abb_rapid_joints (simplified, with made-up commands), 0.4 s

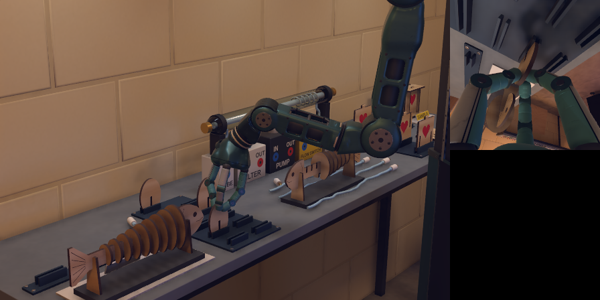R joints 22 0 106 -7 -62 -140, 459 -119 85, 28 20 -94, -60 80 0, 7, tips 0 -15 153, 8 4 153, -10 6 151. Torso joints 833. Base. Camera 781 1484 711, -20 -94 -29, -98 20 0
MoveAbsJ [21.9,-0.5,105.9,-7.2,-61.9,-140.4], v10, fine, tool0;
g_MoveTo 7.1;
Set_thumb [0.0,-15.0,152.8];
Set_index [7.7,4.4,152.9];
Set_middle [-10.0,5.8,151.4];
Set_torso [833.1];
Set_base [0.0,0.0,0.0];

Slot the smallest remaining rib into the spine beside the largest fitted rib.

MoveAbsJ [22.0,-0.2,107.9,-7.1,-64.2,-140.8], v30, fine, tool0;
g_MoveTo 38.2;
Set_thumb [0.0,18.9,128.3];
Set_index [-28.5,-16.8,115.7];
Set_middle [27.3,-15.7,117.6];
Set_base [-0.3,0.0,0.0];
